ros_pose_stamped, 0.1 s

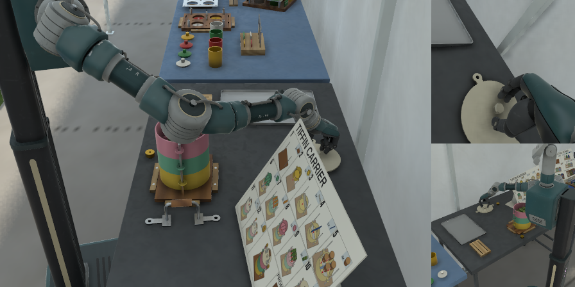R 705 -222 34, 0 0 -100, 96 27 0, 36, tips 15 21 124, 24 72 126, 6 72 125, -10 40 66, -22 39 59. Base. Camera 158 -1262 867, 19 80 -58, 97 -24 -1
pose: {position: {x: 0.7045, y: -0.2222, z: 0.0337}, orientation: {x: -0.603, y: -0.798, z: -0.001, w: 0.002}}
gripper: {position: 0.0363}
thumb: {thumb_x: 0.0150, thumb_y: 0.0209, thumb_z: 0.1243}
index: {index_x: 0.0236, index_y: 0.0720, index_z: 0.1255}
middle: {middle_x: 0.0058, middle_y: 0.0724, middle_z: 0.1252}
ring: {ring_x: -0.0100, ring_y: 0.0397, ring_z: 0.0663}
little: {little_x: -0.0217, little_y: 0.0394, little_z: 0.0592}
base: {forward: 0.0000, left: 0.0000, turn_left: 0.000}

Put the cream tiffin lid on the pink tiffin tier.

pose: {position: {x: 0.7040, y: -0.2218, z: 0.0293}, orientation: {x: -0.603, y: -0.797, z: -0.001, w: 0.002}}
gripper: {position: 0.0359}
thumb: {thumb_x: 0.0149, thumb_y: 0.0208, thumb_z: 0.1243}
index: {index_x: 0.0236, index_y: 0.0719, index_z: 0.1255}
middle: {middle_x: 0.0058, middle_y: 0.0723, middle_z: 0.1252}
ring: {ring_x: -0.0100, ring_y: 0.0396, ring_z: 0.0663}
little: {little_x: -0.0215, little_y: 0.0395, little_z: 0.0593}
base: {forward: -0.0001, left: 0.0001, turn_left: 0.000}
